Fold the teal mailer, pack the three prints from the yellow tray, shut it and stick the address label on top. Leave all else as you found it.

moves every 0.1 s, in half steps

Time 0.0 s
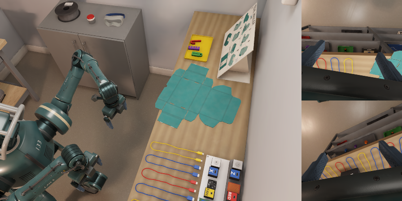C554 R409747332500600500549500587110e350705287 L429754405500600500550500587110e388712466

hold
R500496500 L500496500
R500482500e500482500 L500482500e500482500
R500466500e500464500 L500466500e500466500
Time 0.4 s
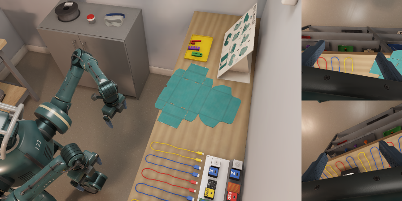C554 R409744332500600500549500587110e350703287 L429751405500600500550500587110e388710466

R500454500e500456500 L500454500e500456500
R500448500e501456503 L500448500e498454499
R500452500e501456503 L500452500e498454499
R500458500e500458500 L500458500e500458500
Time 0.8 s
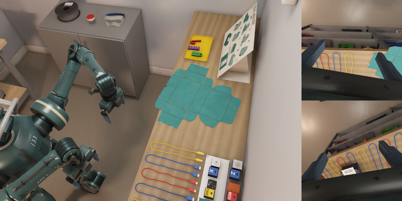C554 R409733332500600500549500587110e350693288 L429741405500600500550500587110e388700466

R500460500e500458500 L500460500e500458500
R500458500e500460500 L500460500e500460500
R500464500e501462498 L500464500e502462501
R500478500e501466496 L500478500e502470504
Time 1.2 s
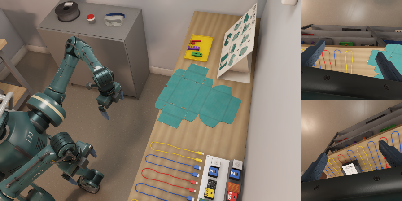C554 R409725332500600500549500587110e350684287 L429732405500600500550500587110e388691466

hold
L500500500
hold
hold
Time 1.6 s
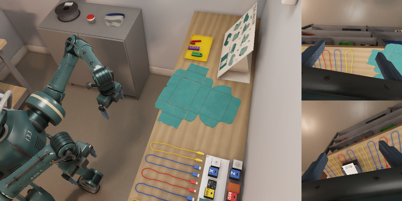C554 R409725332500600500549500587110e350682287 L429732405500600500550500587110e388690466

hold
hold
B500502500
B501504501
B501506501
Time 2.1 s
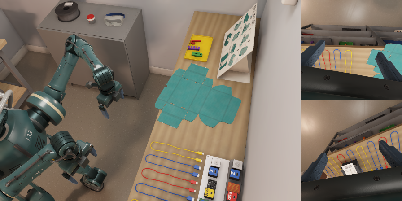C554 R410724333500600500549500587110e350682288 L430732406500600500549500587110e389690467

B501508501
B501511502
B502513503
B502515503
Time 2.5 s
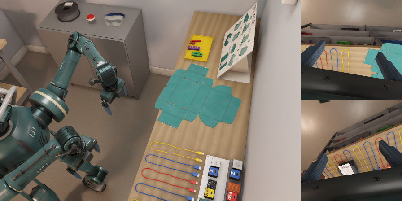C554 R413724337500600500548500588110e354682292 L432732410500600500549500587110e391690471

B502517503
B503519503
B503521503
B503523504
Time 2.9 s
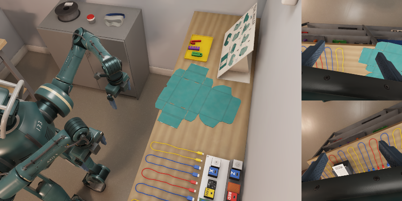C554 R419725346500600500547500588110e359682299 L438732419500600500548500588110e395690478

B503525504
B504527504
B504529505
B504530505
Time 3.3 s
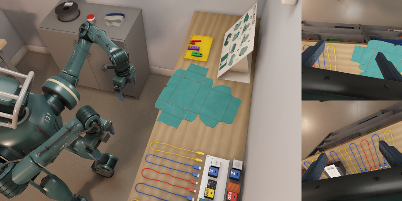C554 R427725357500600500546500589110e368682309 L444732431500600500547500588110e400690489

B504531505
B504532506
B504534506
B505535506
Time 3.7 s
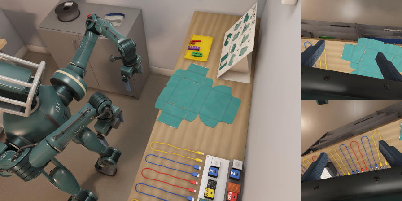C554 R434724369500600500545500590110e377682322 L451732443500600500545500589110e407690502

B505536506
B505537506
B505538506
B505538507
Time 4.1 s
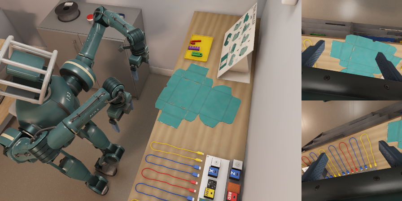C554 R446724387500600500543500590110e388682336 L461732461500600500543500590110e414690517

B505538507
B505539507
B505540507
B505540507
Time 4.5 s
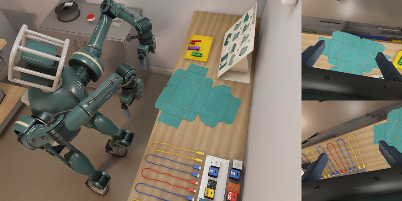C554 R456724404500600500541500591110e399682352 L469732479500600500541500591110e422690534

B505540506
B505539506
B505539507
B505539507
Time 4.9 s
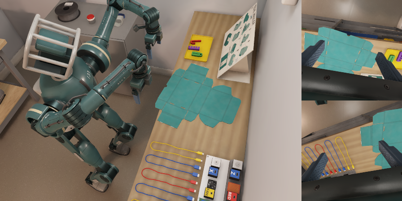C554 R465724421500600500539500592110e410682368 L477732496500600500540500592110e429690550

B506538506
B505537506
B505537506
B505536506
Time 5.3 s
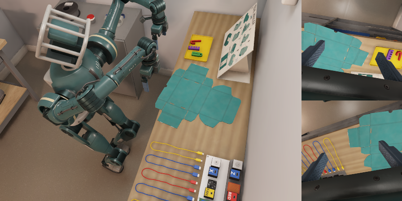C554 R474724438500600500537500593110e420682384 L485732513500600500538500593110e435690566

B505535506
B504534506
B504532506
B504531506
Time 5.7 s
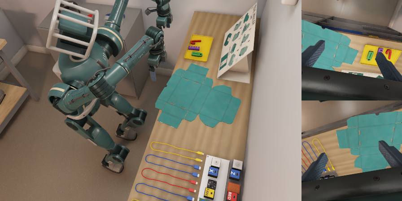C554 R482724453500600500535500594110e429682398 L491732528500600500536500593110e441690580

B504530505
B504528504
B504526504
B503525504
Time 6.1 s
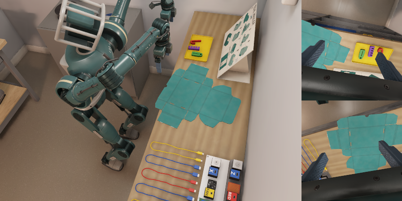C554 R488724465500600500534500594110e436682410 L496732540500600500535500594110e445690592

B503523504
B503521504
B502519504
B502517503
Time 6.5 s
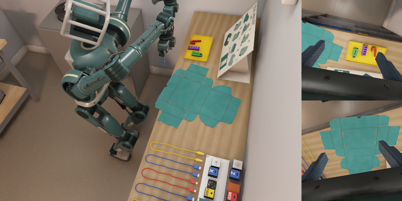C554 R493725475500600500533500594110e442682419 L500732550500600500534500594110e448690602

B502515502
B502513502
B502510502
B501508502
